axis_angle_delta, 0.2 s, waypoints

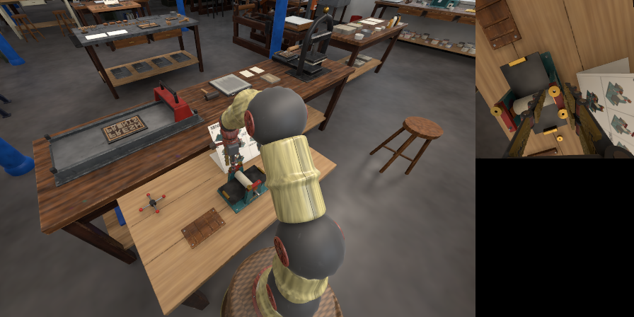R 586 -107 170, 0 0 -100, 99 -13 0, 39. Base. Head -29 48. Camera 47 153 898, 58 -32 -75, -48 -88 0

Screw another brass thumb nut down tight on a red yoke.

position: 0.0 0.2 -1.4; rotation: -0.02 0.03 1.00 1.5
base: 0.0 0.0 0.0
